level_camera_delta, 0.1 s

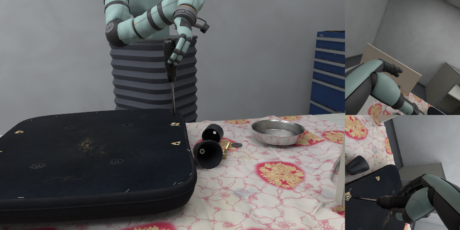R -3 99 810, -49 87 -8, 18 0 -98, 26, tips 13 20 104, 18 58 105, 3 59 105. L 416 -221 1152, -70 30 -65, -69 -3 72, 81, tips 13 10 103, 18 -89 104, 3 -89 105. Camera 354, -1 29 96, 100 4 0

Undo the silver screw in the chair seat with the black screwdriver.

R502500502500536502485t503525491i499484495m501492497 L500500501
